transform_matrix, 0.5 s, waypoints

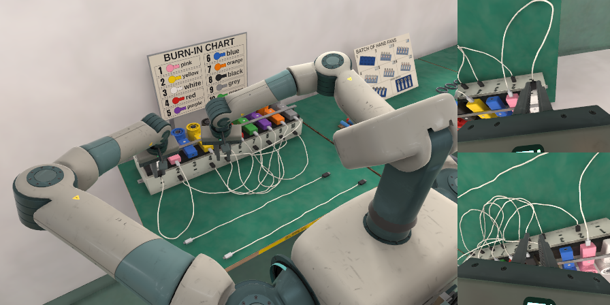R 684 -30 952, 33 -16 -93, 48 88 1, 25. L 731 199 951, 39 0 -92, 0 100 1, 16. Base. Camera -98 348 1657, 70 -36 -62, -49 -87 -5
right matrix: -0.816 0.476 0.327 0.684 0.448 0.879 -0.163 -0.030 -0.365 0.013 -0.931 0.952; gripper: 0.025
left matrix: -0.921 0.004 0.390 0.731 0.006 1.000 0.005 0.199 -0.390 0.007 -0.921 0.951; gripper: 0.016
base: 0.000 0.000 0.000

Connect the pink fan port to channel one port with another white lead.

right matrix: -0.594 0.776 0.213 0.621 0.731 0.631 -0.259 -0.156 -0.336 0.002 -0.942 0.936; gripper: 0.028
left matrix: -0.919 0.006 0.394 0.749 0.007 1.000 0.001 0.185 -0.394 0.004 -0.919 0.856; gripper: 0.000
